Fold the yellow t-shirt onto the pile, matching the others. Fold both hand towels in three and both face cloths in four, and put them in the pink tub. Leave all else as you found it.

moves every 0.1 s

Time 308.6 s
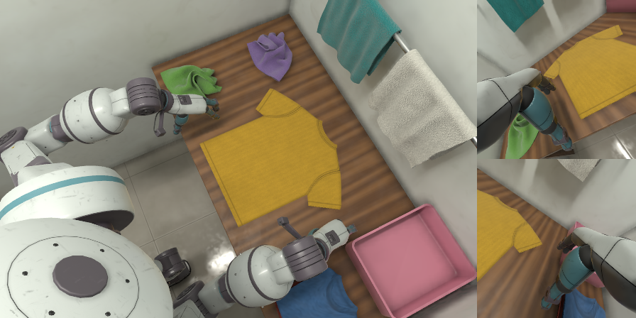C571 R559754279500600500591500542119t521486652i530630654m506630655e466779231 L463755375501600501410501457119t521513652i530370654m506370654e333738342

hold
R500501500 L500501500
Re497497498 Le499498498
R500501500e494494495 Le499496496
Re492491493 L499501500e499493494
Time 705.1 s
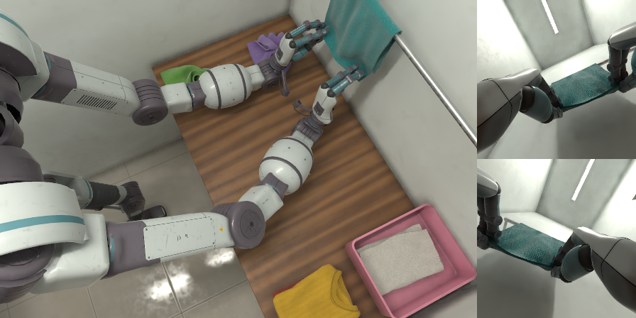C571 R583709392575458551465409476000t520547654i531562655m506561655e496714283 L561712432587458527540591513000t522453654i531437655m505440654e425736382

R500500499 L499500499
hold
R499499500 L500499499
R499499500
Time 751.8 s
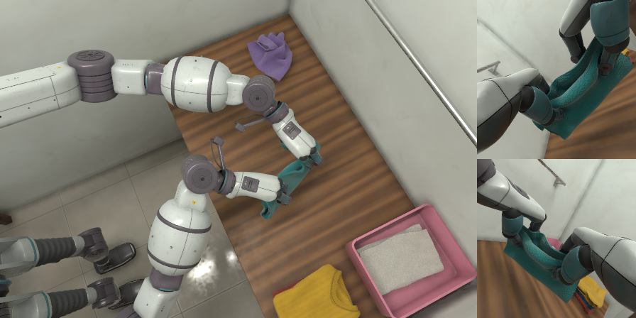C571 R525730307545589499585456471004t519544653i529569655m505567655e434738217 L549730333545588482444543571001t525456653i525433655m507436655e402693379

hold
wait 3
B501500499
B507499496
B517496491
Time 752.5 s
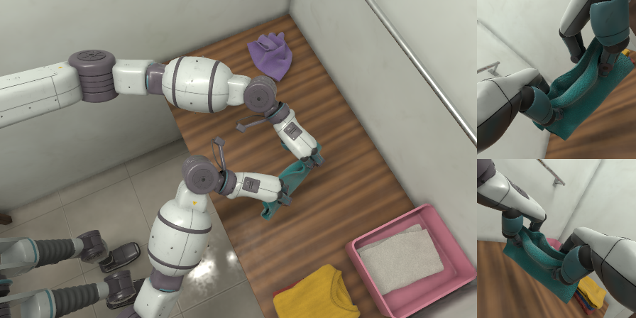C571 R527730306546589499585456470004t519544653i529569655m505567655e435738217 L550729332545587482445543572001t525456653i525433655m507436655e403693379

B529493484
B539491477
B549489471
B556486468
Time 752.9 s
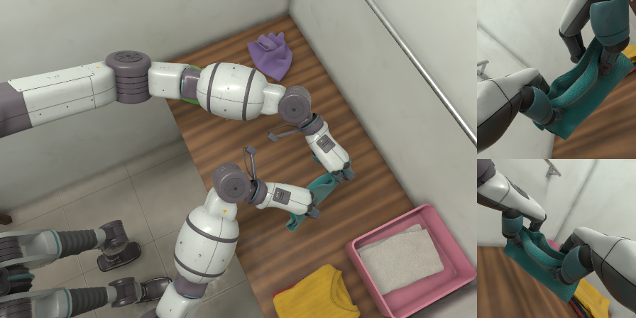C571 R548730296545589495582456464004t519544653i529569655m505567655e448738215 L573730320543588479450543575001t526456653i525433655m507436655e426693378

B562485465
B565484463
B566484461
B565483462
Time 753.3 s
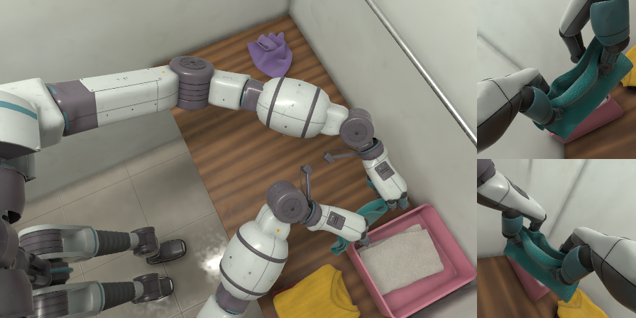C571 R580730278544589490578456455004t519544653i529569655m505567655e470738209 L608730300540588474459543580001t526456653i525433655m507436655e466693373

B562484464
B557486467
B549488470
B541490475
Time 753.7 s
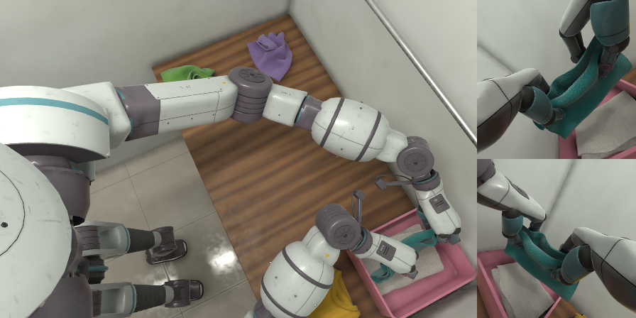C571 R605731260543589486574457448004t519544653i529569655m505567655e490738200 L635731278538588470466543584001t526456653i525433655m507436655e502693364

B531493482
B521496489
B509498495
hold
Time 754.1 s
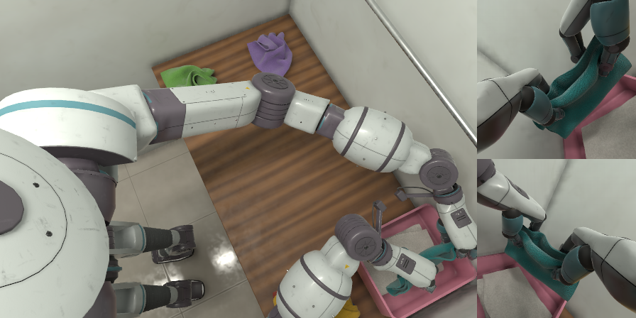C571 R613731254542589485572457446004t518544653i529569655m505567655e498738197 L643731272537588469469543585001t526456653i525433655m507436655e516693360

hold
hold
hold
hold
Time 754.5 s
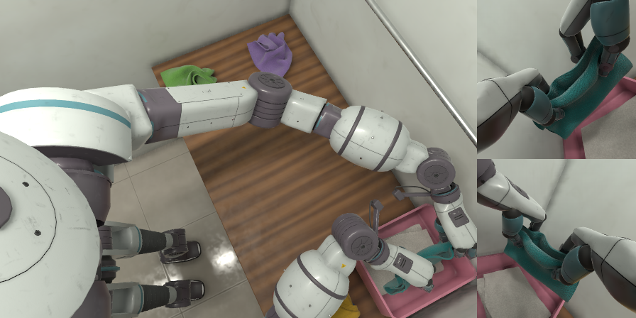C571 R611730254543589485572456446004t518544653i529569655m505567655e497738197 L641730272537588469469543585001t526456653i525433655m507436655e516693360

hold
hold
hold
hold
